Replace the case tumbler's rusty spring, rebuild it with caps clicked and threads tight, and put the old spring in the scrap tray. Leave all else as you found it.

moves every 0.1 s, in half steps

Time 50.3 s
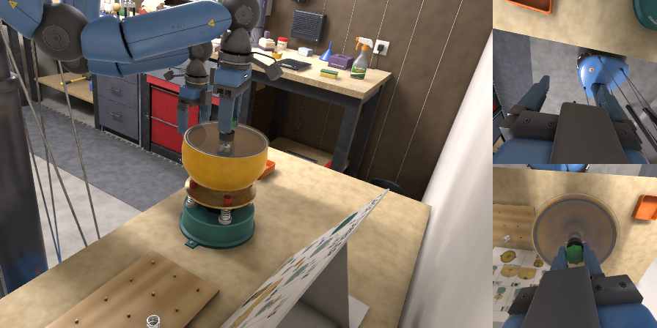C528 R501578436500600500531500595032e424535422 L476610504500600500448500415094e398565501

R500498500500436498500
hold
hold
R498500500500508500500
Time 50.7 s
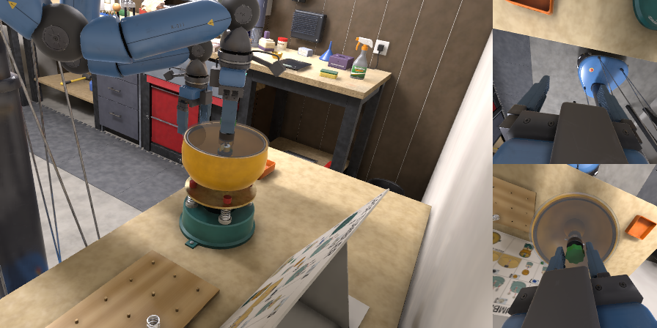C528 R501577436501600500504500600042e424536422 L476610504500600500448500415094e398565501

R498500500500546500500
R500500500500588500500
R500500500500606500500
R500500500500610500500
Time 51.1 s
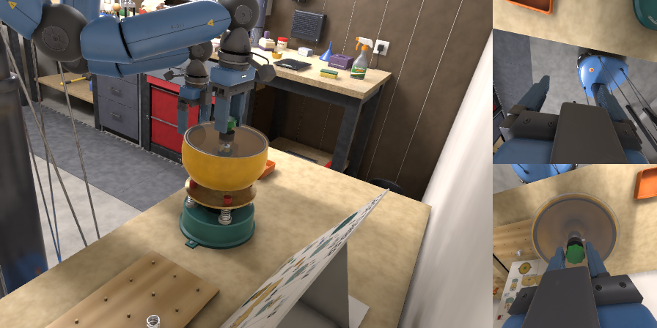C528 R501578436501600500556500583042e424536422 L476610504500600500448500415094e398565501

R500500500500612500500
R500500500500610500500
R500498500500610500500
R498498500500610500500
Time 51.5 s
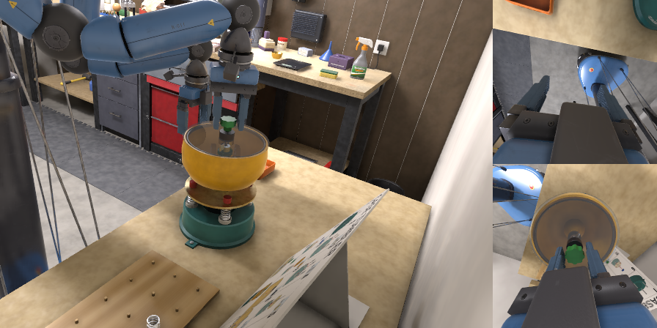C528 R501577436500600499600500502042e424535422 L476610504500600500448500415094e398565501

R498500500500610500500
R500500500500610500500
R500500500500610500500
R500500500500610500500
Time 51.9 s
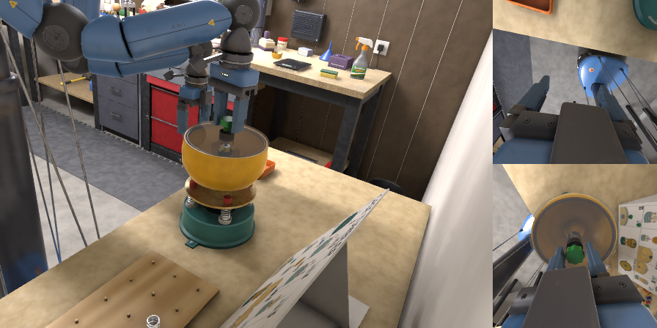C528 R501578436500600499568500427042e424535422 L476610504500600500448500415094e398565501

R498500500500610500500
R500498500500610500500
R500500500500610500500
R500500500500610500500
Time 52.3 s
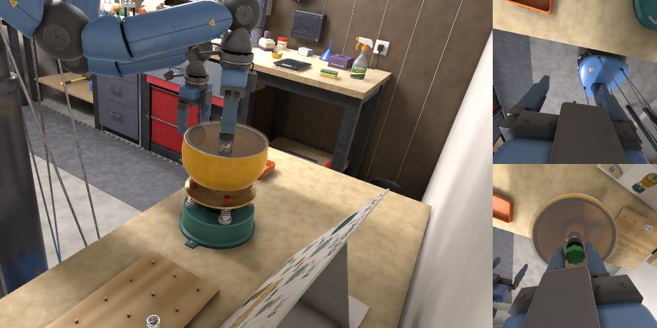C528 R501578436499600499490499400042e424535422 L476610504500600500448500415094e398565501

R498498500500610500500
R500498500500610498500
R500500500500612498500
R498500500500610500500
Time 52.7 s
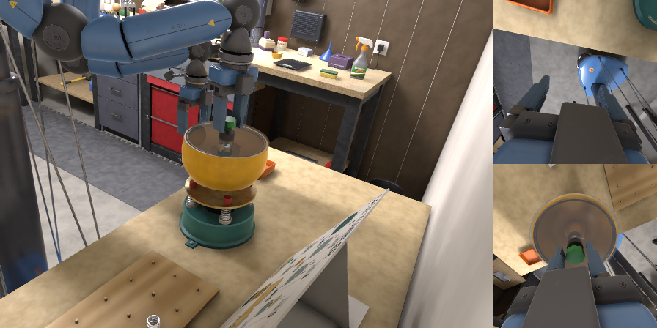C528 R501578436500600500419500442042e424535422 L476610504500600500448500415094e398565501

R500500500500610500500
R500500502500610500500
R500498502502610500500
R500498500500610500500
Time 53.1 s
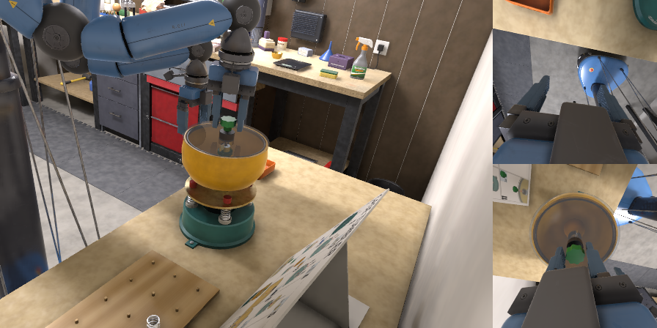C528 R501578436500600501402499522042e424535422 L476610504500600500448500415094e398565501

R500500498500610500500
R500500500500604500460
R498500500500564500460
R498500500500520500460
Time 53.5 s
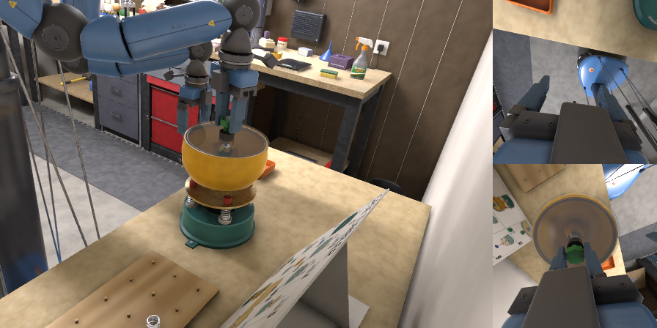C528 R501578436500600501431499572035e424535422 L476610504500600500448500415094e398565501

R500500500500502500465
R500500500
hold
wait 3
R500500500500454500500
